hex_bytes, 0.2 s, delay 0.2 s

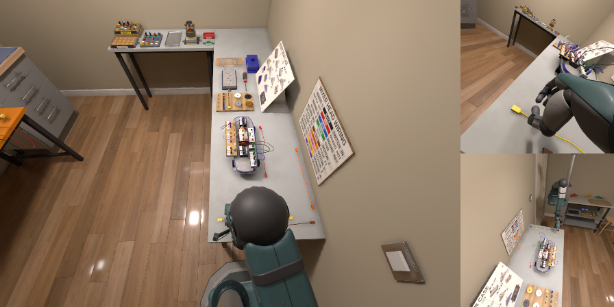R -20 876 199, -23 97 0, -2 0 100, 2, tips 17 34 106, 18 59 107, 7 44 74. Base. Head 82 58. Camera 930, 0 85 53, 100 0 0

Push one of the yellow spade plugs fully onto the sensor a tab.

8027EE8D88088177F8F9B800800800800800800800800800800800800800800
